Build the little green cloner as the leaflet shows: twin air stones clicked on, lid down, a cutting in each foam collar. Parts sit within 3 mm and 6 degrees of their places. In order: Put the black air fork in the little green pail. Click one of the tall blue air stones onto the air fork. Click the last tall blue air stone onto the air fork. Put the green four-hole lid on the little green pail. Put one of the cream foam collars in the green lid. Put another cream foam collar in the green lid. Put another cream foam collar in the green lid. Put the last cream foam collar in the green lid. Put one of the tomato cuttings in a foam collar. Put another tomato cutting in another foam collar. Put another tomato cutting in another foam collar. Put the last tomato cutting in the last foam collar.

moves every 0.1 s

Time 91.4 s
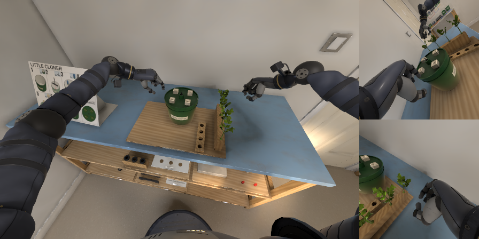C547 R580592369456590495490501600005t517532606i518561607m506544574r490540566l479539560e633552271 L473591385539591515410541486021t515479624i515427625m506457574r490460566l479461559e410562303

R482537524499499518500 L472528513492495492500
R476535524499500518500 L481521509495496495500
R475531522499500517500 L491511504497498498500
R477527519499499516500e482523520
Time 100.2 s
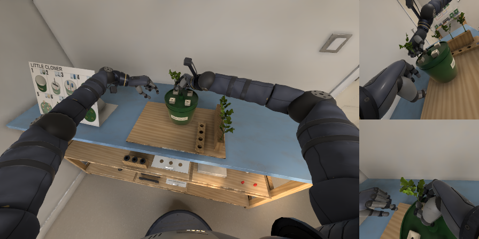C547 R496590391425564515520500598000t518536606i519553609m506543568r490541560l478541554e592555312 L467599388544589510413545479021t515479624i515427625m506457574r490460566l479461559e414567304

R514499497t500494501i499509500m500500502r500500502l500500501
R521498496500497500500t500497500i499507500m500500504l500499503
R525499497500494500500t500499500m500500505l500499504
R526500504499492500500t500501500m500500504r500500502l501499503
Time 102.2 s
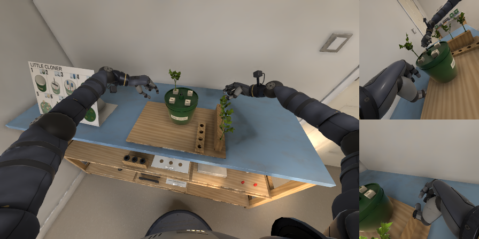C547 R563603389423564502502500600006t518531607i518562608m506543574r490540566l479539559e623566285 L467599388544589510413545479021t515479624i515427625m506457574r490460566l479461559e414567304

R506519452499498500500
R498513454
R487506460
R479502471500499500500
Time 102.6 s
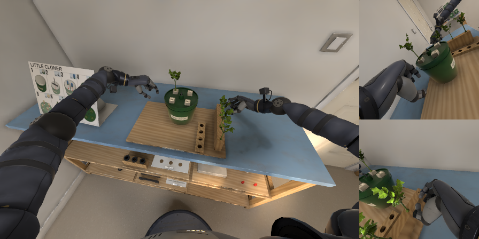C547 R563610367424564500500500600006t518531607i518562608m506543574r490540566l479539559e631563271 L467599388544589510413545479021t515479624i515427625m506457574r490460566l479461559e414567304

R477500486
R480499497
R485500500
R492500500
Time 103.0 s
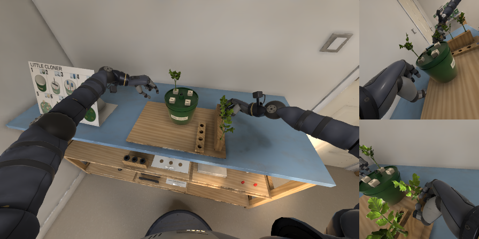C547 R555610363424564500500500600006t518531607i518562608m506543574r490540566l479539559e631562271 L467599388544589510413545479021t515479624i515427625m506457574r490460566l479461559e414567304

hold
hold
hold
R499500500
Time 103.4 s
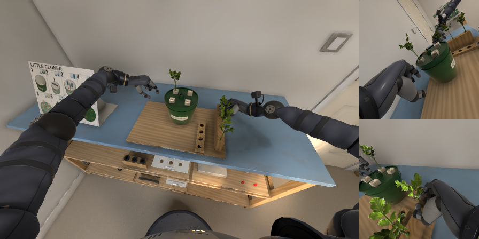C547 R554610363424564500500500600006t518531607i518562608m506543574r490540566l479539559e631562272 L467599388544589510413545479021t515479624i515427625m506457574r490460566l479461559e414567304

hold
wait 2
Rt500505500i500495500
hold
R501500501i501494500
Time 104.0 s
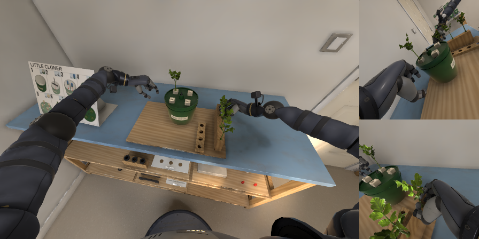C547 R554610363424564500500500600001t518535607i518559608m506543574r490540566l479539559e631562272 L467599388544589510413545479021t515479624i515427625m506457574r490460566l479461559e414567304

Ri501494500
Rt500501500i501494500
Rt500502499i500495499
Rt500499499i500499499
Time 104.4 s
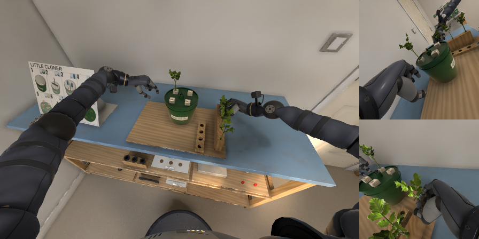C547 R554610363424564500500500600000t518536607i519553609m506543574r490540566l479539559e631563272 L467599388544589510413545479021t515479624i515427625m506457574r490460566l479461559e414567304

Rt500501498i500498498m500500498r500500499l500500499
Rm500500497r500500497l500500497
Rt500503499i500497499m500500497
Rm500500497r500500497l501501497
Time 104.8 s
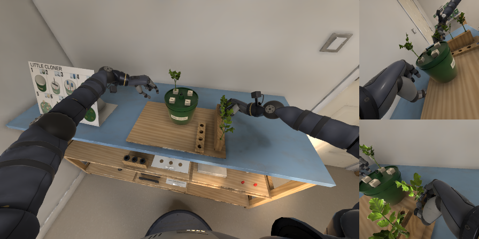C547 R554610363424564500500500600000t518536606i519552608m506543571r490540563l478539557e631563272 L467599388544589510413545479021t515479624i515427625m506457574r490460566l479461559e414567304

Rm500500497r500501498
Rm500500497r500501498l500501498
R500499500t500501499i500498499m500500499l500500499
R500499500500499501500t500500499i500499500m500500502r500499501l500499501
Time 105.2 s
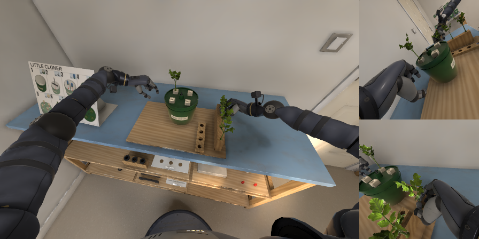C547 R554609363423564499499500600000t517536606i519552608m507543568r491541561l479540555e631562272 L467599388544589510413545479021t515479624i515427625m506457574r490460566l479461559e414567304

Rt500499500i500501500
R500500499t500497501i500503500
Rt500496501i499504499
Rt500494502i499509500m500500501r500500501l500500501
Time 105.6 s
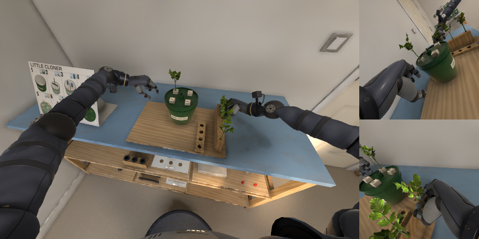C547 R554609363423564499499500600002t517532607i519556608m507543570r491540562l479539556e631563272 L467599388544589510413545479021t515479624i515427625m506457574r490460566l479461559e414567304

Rt500497500i499508500m500500502r500500502l500500502
Rt500500499m500500502
Rm500500502r500500502l500500502
Rm500500502
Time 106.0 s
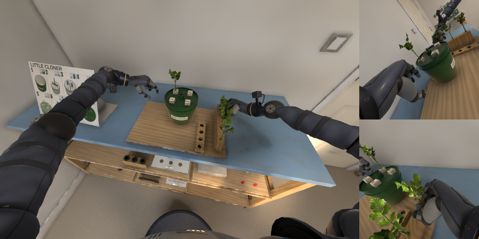C547 R554609363423564499499500600007t517531606i518562608m507543573r491540564l478539558e631563272 L467599388544589510413545479021t515479624i515427625m506457574r490460566l479461559e414567304

Rr499500502
Rl501500501
hold
hold
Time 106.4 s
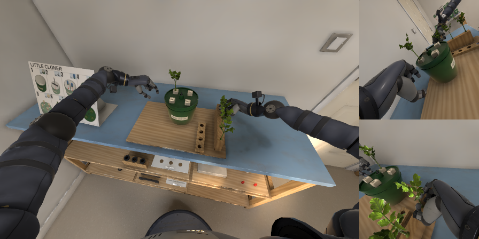C547 R554609363423564499499500600007t517531606i518563608m507543574r490540566l479539559e631563272 L467599388544589510413545479021t515479624i515427625m506457574r490460566l479461559e414567304

Rt500505501i500495500
R501500500
Ri501495500
Ri501495500
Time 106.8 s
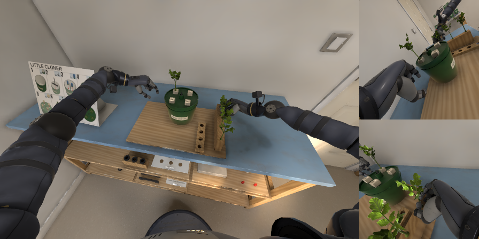C547 R554609363423564499499500600000t517536607i519557608m507543574r490540566l479539560e631563272 L467599388544589510413545479021t515479624i515427625m506457574r490460566l479461559e414567304

Ri501495500
Rt500501500i500495500
Rt500503499i500496499
Rt501500499i500499499
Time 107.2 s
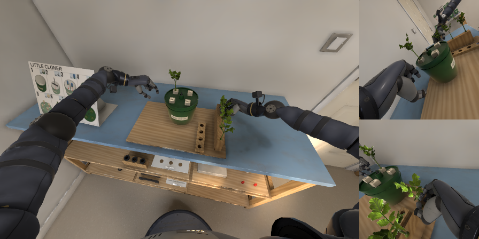C547 R554609363423564499499500600000t517537607i519553609m507543574r490540566l479539560e631563272 L467599388544589510413545479021t515479624i515427625m506457574r490460566l479461559e414567304

Rt501501498i501498498m500500498r500501498l500500498
Rm500500497r500500497
Rt500503499i500497499m500500497l500500497
Ri500497499m500500497r500500497
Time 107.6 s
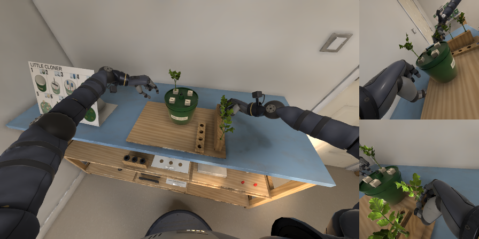C547 R554609363423564499499500600000t517537606i519552608m507543571r490540563l479539557e631563272 L467599388544589510413545479021t515479624i515427625m506457574r490460566l479461559e414567304

Rm500500497l501501498
Rr500501498l500501498
Rm500500498r500501498
R500497500
R500489500
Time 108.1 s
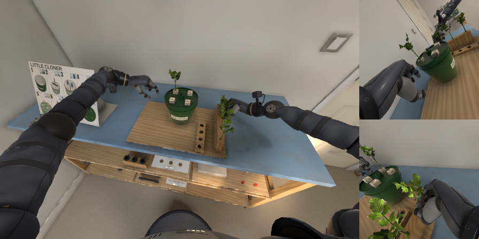C547 R554609363423564499499500600000t517537606i519552608m507544568r490541560l478540555e631563272 L467599388544589510413545479021t515479624i515427625m506457574r490460566l479461559e414567304

R500478500
R500467500e503484499
R499461500e503485498
R499459500e502487499
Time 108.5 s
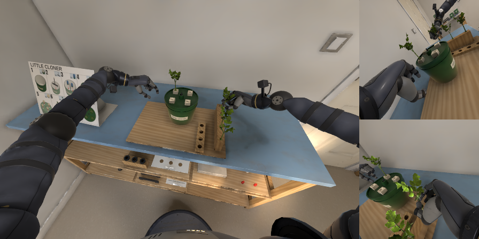C547 R554596363423564499499500600000t517537606i519552608m507543567r490541560l478540555e632558271 L467599388544589510413545479021t515479624i515427625m506457574r490460566l479461559e414567304

R498459500
R495457501500501500500
R487458501500502500500
R475462502500505500500
